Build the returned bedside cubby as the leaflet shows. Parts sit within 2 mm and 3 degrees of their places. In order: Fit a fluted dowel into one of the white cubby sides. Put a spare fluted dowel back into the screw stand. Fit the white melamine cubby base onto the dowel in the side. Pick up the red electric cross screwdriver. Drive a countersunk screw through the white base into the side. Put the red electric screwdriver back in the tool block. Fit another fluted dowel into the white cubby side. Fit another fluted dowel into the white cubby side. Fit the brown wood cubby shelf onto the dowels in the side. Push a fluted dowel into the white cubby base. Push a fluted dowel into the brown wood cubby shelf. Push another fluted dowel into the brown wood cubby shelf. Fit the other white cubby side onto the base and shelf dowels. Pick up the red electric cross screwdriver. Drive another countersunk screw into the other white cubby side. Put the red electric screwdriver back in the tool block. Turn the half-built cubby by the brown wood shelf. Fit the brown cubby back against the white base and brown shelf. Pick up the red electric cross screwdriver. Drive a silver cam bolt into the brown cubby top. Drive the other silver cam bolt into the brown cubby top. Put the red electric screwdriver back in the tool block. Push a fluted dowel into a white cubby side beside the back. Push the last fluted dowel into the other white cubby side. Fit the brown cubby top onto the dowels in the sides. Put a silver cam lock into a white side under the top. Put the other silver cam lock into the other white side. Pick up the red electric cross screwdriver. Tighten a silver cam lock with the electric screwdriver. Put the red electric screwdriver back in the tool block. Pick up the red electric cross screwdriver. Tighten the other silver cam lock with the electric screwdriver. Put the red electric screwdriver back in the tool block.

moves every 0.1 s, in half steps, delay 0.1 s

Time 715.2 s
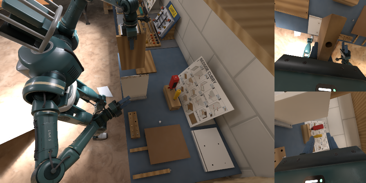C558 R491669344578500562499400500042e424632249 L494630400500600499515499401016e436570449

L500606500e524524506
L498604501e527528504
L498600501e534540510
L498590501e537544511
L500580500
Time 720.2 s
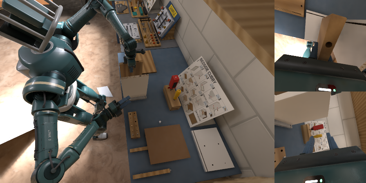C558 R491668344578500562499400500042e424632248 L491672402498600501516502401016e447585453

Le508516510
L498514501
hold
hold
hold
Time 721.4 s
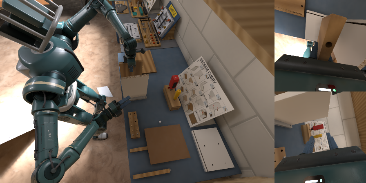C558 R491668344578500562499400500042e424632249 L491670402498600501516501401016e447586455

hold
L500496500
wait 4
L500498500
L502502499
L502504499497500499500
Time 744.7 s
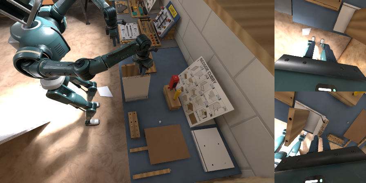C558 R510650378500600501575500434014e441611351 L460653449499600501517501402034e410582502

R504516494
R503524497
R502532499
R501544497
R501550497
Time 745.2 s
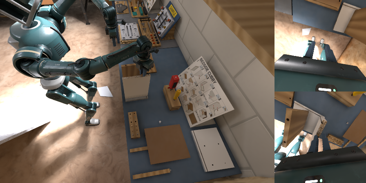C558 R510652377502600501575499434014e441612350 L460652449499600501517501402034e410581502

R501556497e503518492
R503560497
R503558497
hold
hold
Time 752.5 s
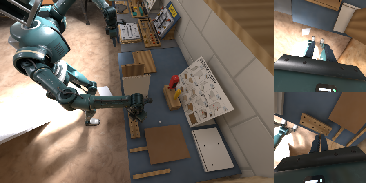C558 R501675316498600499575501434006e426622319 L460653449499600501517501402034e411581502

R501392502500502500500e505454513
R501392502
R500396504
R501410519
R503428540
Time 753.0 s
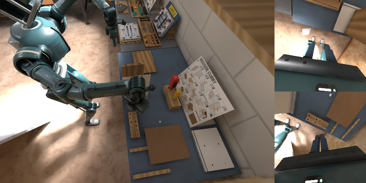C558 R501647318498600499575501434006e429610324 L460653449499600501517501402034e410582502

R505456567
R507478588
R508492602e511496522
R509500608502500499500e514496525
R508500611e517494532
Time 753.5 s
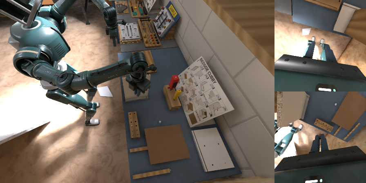C558 R502641345498600499575500434006e432607330 L460653449499600501517501402034e410581502

R507500609502500499500
R509500608
R509500610501500497500
R508500611
R508500611
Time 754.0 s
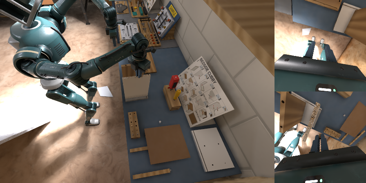C558 R504640372499600499575500434006e438607344 L460653449499600501517501402034e410582502

R509500610e518490577
R509500608501500497500
R508502600
R506508590
R506518569
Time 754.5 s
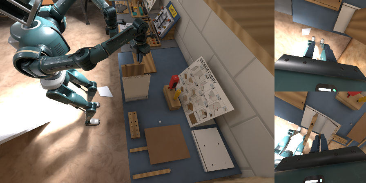C558 R505641400500600499575500434006e442605365 L460653449499600501517501402034e411581502

R503528546
R503530523
R500526506
R500516500
R500506500
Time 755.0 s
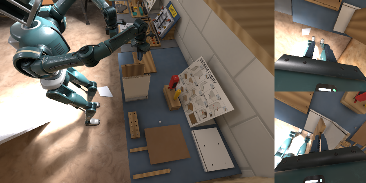C558 R506648406500600499575500434006e443609369 L460653449499600501517501402034e411581502

hold
hold
hold
R499502498
hold
R499508496
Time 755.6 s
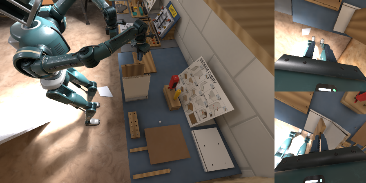C558 R506648406500600500575500434006e443609368 L460653449499600501517501402034e411581502

R499512496
R499512498
R500508500
hold
hold
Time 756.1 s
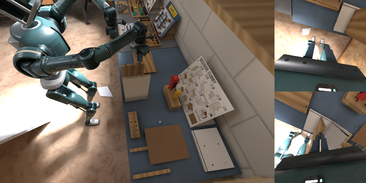C558 R506651406500600500575500434006e443610367 L460653449499600501517501402034e411581502

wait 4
R501500502
hold
hold
hold
R500504500
R500508500
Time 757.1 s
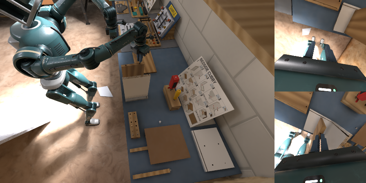C558 R506651406500600500575500434006e443610367 L460653449499600501517501402034e411581502

R500514500
R500518500
R500518500
R500520500
hold
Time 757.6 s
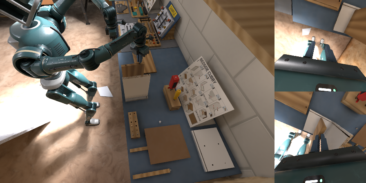C558 R505652406501600500575499434006e443611366 L460653449499600501517501402034e411581502

hold
R499516498
R499510498
R500500500
R500490500
R500484500500500500500
R500486500
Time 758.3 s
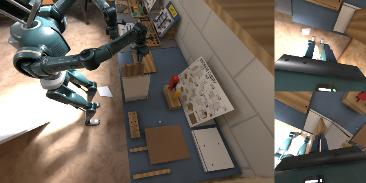C558 R506650406500600500575500434006e443610367 L460653449499600501517501402034e411581502

hold
hold
R500500500
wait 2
R499500498e499492498
R499502496
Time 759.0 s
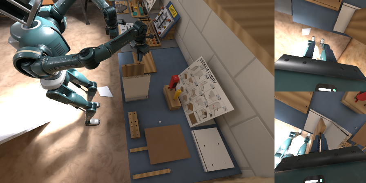C558 R505650406500600500575500434006e443609367 L460653449499600501517501402034e410581502

R499504496
R499508498
R502508499
R500506500
R500504500
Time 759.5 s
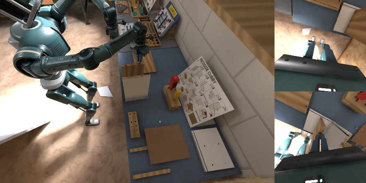C558 R505651405500600500575500434006e443610366 L460653449499600501517501402034e410581502

hold
hold
hold
R498504501
R500508500
R500514500
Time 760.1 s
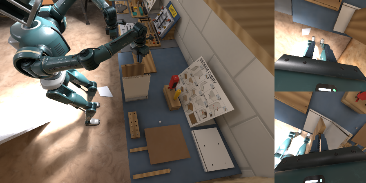C558 R505652405500600500575500434006e443611365 L460653449499600501517501402034e410582502

R500518500
R500516500
R497516499
hold
hold
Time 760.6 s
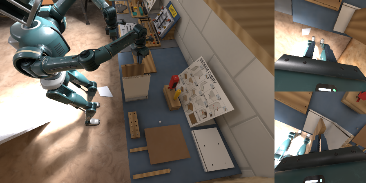C558 R506654405501600500575500434006e443611365 L460653449499600501517501402034e411581502

hold
R499508498
R500504500498500501510
R500500500498500501508
R500492500
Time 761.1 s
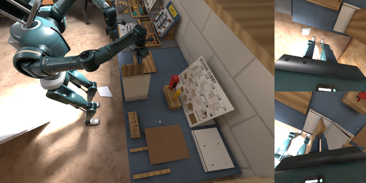C558 R505654405500600500575500434014e443612365 L460653449499600501517501402034e410582502

R500482500
R502478499
R507484495
R509494490
R510506492
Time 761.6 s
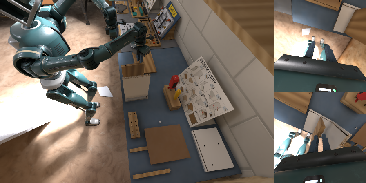C558 R506650404500600500575500434014e443610367 L460653449499600501517501402034e410581502

R507516495
R504528499
R504538499
R504546499
R504554499
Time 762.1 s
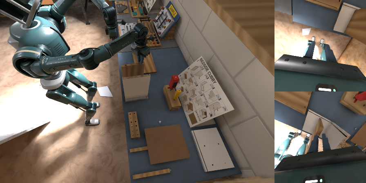C558 R507652404501600500575499434014e443611366 L460652449499600501517501402034e411581502

R505558496
R505560496
hold
hold
hold
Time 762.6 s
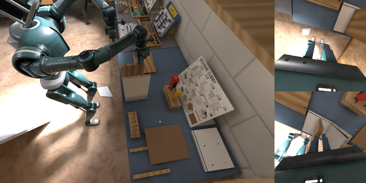C558 R507654404502600501575499434014e443612365 L459652449499600501517501402034e411582502

R506558498
R506564498
hold
R505564496
hold
hold
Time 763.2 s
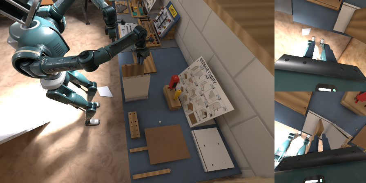C558 R507654404503600502575499434014e443613365 L459652449499600501517501402034e411582502

R505554496
R505540496
R505512496
R506480498
R504448499
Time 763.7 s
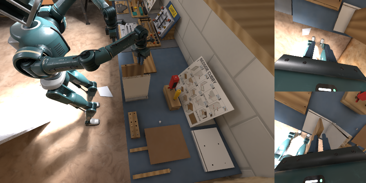C558 R508653404500600500575500434014e443612367 L461653449498600501517501402034e410582502

R498430501
R498444501
R500470500
R502488499
R500496500
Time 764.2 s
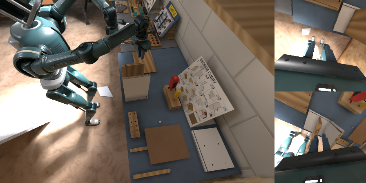C558 R508641404500600500575500434014e442606372 L461653449499600501517501402034e410581502

hold
hold
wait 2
R500502494500500500504
R498504484e499496475
R493506462
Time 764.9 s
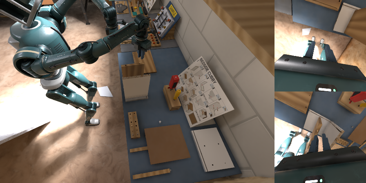C558 R507641402500600500575499434018e442605370 L460653449499600501517501402034e410582502

R490506437
R486510415
R482512402
R481512393501500502500
R481510392e473508412
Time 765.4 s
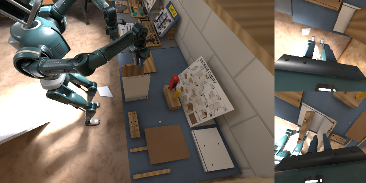C558 R504643382501600500575499434018e439608346 L460653449499600501517501402034e410582502

R481510392e467508416
R481512393e466508425
R481516393501500502500
R481518398
R483532408
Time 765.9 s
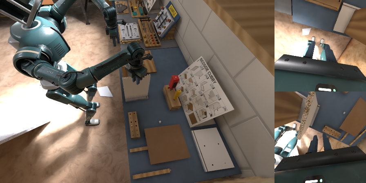C558 R499646353500600500575500434018e430611325 L460653449499600501517501402034e410581502

R485548418
R487570430
R492586441
R491594445e480532471
R490596448e481528475
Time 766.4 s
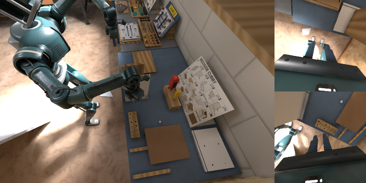C558 R496666332500600500575500434018e423620315 L460653449499600501517501402034e410581502

R491596450
R491598450
R492596452500500500500
R493590455
R493582466
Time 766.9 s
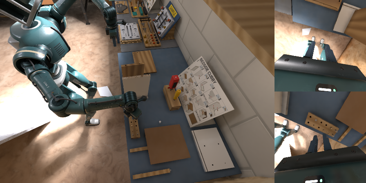C558 R494690320500600500575500434018e419629311 L460653449499600501517501402034e411581502

R495570476
R497552488
R500534496
R502518499
R500508500
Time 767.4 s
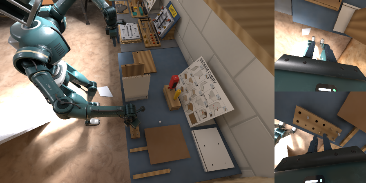C558 R493705315500600500575500433018e420634312 L460653449499600501517501402034e411581502

hold
hold
hold
R500502500
R501506502
R501514502
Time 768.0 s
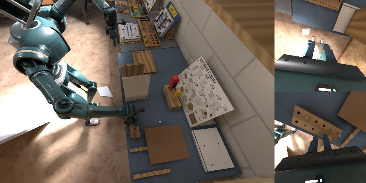C558 R493706315500600500575500433018e420634312 L460653449499600501517501402034e411581502

R503520501
R503524501e507502508
R501524502
R501516502
R500508500
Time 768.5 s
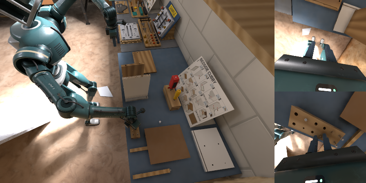C558 R493711316500600500575500433018e421636314 L460653449499600501517501402034e411581502

hold
hold
R499500498500500500482
hold
hold
hold
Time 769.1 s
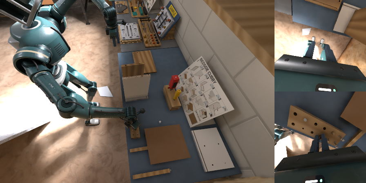C558 R493711316500600500575500433007e421636314 L460653449499600501517501402034e410581502

hold
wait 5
R500496500
R500490500
R500474500
R501458502
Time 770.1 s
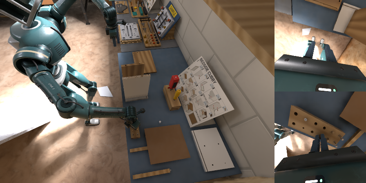C558 R493709315500600500575500433006e420635313 L460653449499600501517501402034e411581502

R501436502
R500418500
R500404500
R501396502
R500392500
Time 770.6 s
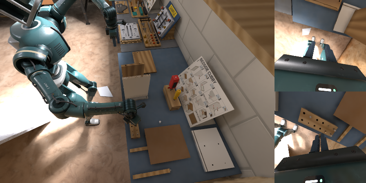C558 R494686315501600500575500434006e418627310 L460653449499600501517501402034e411581502

R500390500e503456503
R500392500
R501390502
R499392503
R499398507
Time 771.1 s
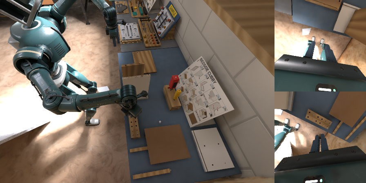C558 R493653316501600500575500434006e419616312 L460653449499600501517501402034e410582502

R498412522
R496432545
R493458569e507478512
R491480590e506488509
R489494603e511498511
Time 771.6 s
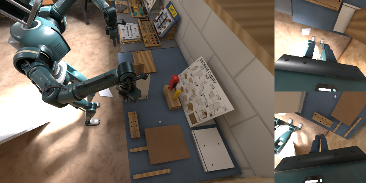C558 R492640330501600500575499434006e422610316 L460653449499600501517501402034e410582502

R490498610e516498517
R488500610e520492524
R487498608
R487498608
R488498610
